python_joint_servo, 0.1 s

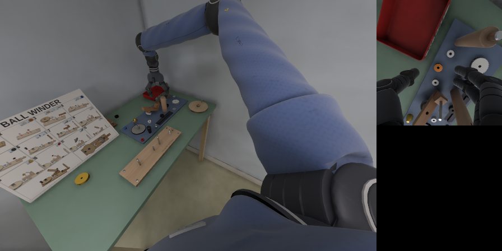R joints 113 20 -130 70 -67 31 -98, 964 -217 74, 0 0 -100, -55 -84 0, 80, tips 0 -59 177, 15 44 175, -15 44 175. Torso joints 588. Base. Camera 131 -41 576, 63 -32 -71, -45 -89 0
arm.servo_j([1.968, 0.347, -2.271, 1.215, -1.165, 0.537, -1.712])
arm.gripper.move(0.080)
arm.move_thumb(0.000, -0.059, 0.177)
arm.move_index(0.015, 0.044, 0.175)
arm.move_middle(-0.015, 0.044, 0.175)
torso.move(0.588)
base.move(0.000, 0.000, 0.000)

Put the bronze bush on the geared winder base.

arm.servo_j([1.964, 0.350, -2.270, 1.219, -1.160, 0.530, -1.708])
arm.gripper.move(0.061)
arm.move_thumb(0.000, -0.048, 0.176)
arm.move_index(0.015, 0.032, 0.160)
arm.move_middle(-0.015, 0.032, 0.160)
